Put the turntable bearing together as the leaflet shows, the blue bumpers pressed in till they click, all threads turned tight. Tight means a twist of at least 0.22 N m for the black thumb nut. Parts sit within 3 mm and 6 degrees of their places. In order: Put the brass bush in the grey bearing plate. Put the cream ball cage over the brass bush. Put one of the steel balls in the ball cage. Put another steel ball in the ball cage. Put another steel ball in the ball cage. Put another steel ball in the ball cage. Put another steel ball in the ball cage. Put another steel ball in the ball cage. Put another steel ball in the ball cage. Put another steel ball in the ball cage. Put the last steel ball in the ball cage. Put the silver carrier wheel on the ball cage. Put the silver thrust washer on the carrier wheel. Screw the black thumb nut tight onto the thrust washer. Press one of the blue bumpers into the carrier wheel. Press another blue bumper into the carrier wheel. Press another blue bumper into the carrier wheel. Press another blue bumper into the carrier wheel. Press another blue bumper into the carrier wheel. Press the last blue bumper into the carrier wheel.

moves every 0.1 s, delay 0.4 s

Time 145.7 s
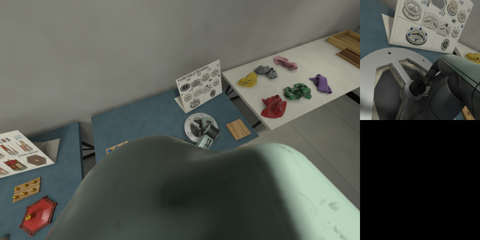C562 R541712342500600500519500598026t522526629i522588631m508553589r487548580e490664243

R482500501500498500500t504502500
R483500507500498500500
R487500508500498500500
R492500490
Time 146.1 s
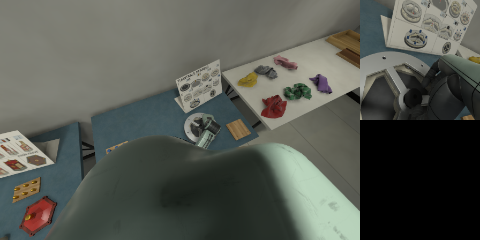C562 R541712349500600499515501599026t519524629i522586630m508553589r487548580e493664248

R497499473500499500500t501503498
R503499479t500501499
R509500496t499500500
R514501503t499499501
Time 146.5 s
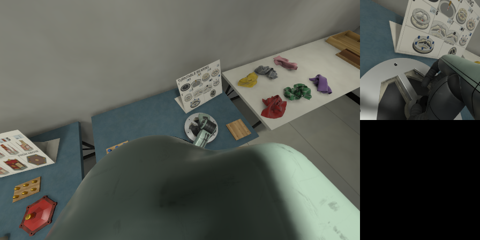C562 R535712350500600499512501599027t523524629i522587630m508553589r487548580e493664246

R517501500i500498500
R515500495t499499500
R512500494i499497500
R508500511
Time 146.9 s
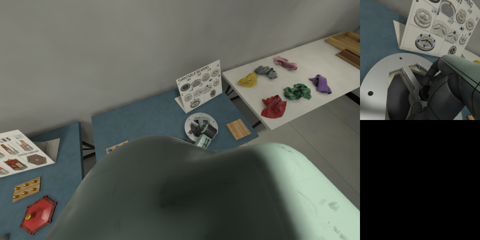C562 R536712344500600500510500599025t523527628i523589630m508553589r487548580e490664243

R505500527i500496499
R498500520i500499500
R490500503i500501500
R484500498t502501500
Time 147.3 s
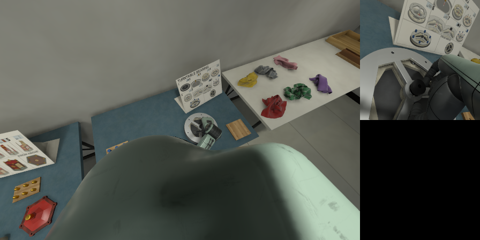C562 R542712343500600500510500599026t522526629i522589631m508553589r487548580e491664245

R482500501t504501500
R483500507
R487501508t504502499
R492500491
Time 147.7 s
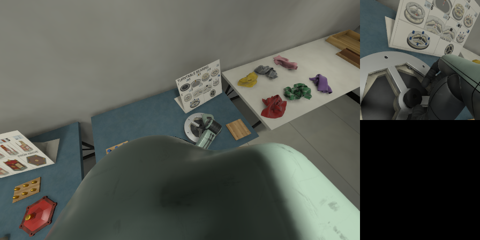C562 R541712349500600499510501599026t519525629i522586630m508553589r487548580e493664248

R497499473t501502499
R503499479t499500500
R509500496t498500500
R514501503
